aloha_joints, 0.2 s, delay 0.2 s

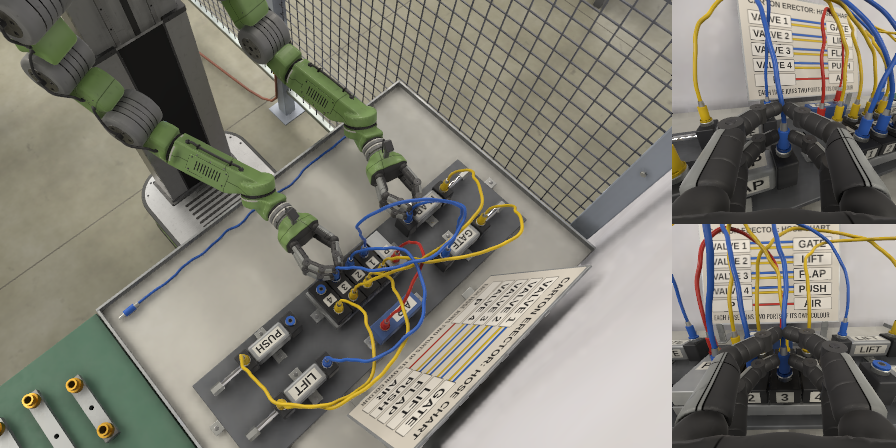R joints -24 -7 41 43 53 32 24, 685 -41 101, 100 0 2, 0 -100 0, 0, tips 18 -8 147, 18 6 147, -18 11 146, -18 -12 146. L joints 9 -3 24 61 116 -33 -11, 694 178 101, 95 -31 2, -31 -95 -1, 0, tips 18 6 147, 18 -10 148, -18 -11 147, -18 12 146. Torso joints 748. Base. Camera 948 -293 1159, -29 28 -91, 67 74 1
[0.153, -0.052, 0.425, 1.056, 2.022, -0.571, -0.196, 0.00, 0.018, 0.006, 0.147, 0.018, -0.010, 0.148, -0.018, -0.011, 0.147, -0.018, 0.012, 0.146, -0.414, -0.129, 0.718, 0.753, 0.917, 0.554, 0.415, 0.00, 0.018, -0.008, 0.147, 0.018, 0.006, 0.147, -0.018, 0.011, 0.146, -0.018, -0.012, 0.146, 0.748, 0.000, 0.000, 0.000]

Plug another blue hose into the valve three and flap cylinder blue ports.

[0.153, -0.035, 0.408, 1.026, 2.017, -0.570, -0.196, 0.00, 0.018, -0.026, 0.126, 0.018, 0.034, 0.116, -0.018, 0.030, 0.119, -0.018, -0.028, 0.119, -0.414, -0.105, 0.687, 0.729, 0.913, 0.555, 0.429, 0.00, 0.018, 0.022, 0.127, 0.018, -0.035, 0.115, -0.018, -0.027, 0.120, -0.018, 0.026, 0.120, 0.746, 0.000, 0.000, 0.000]
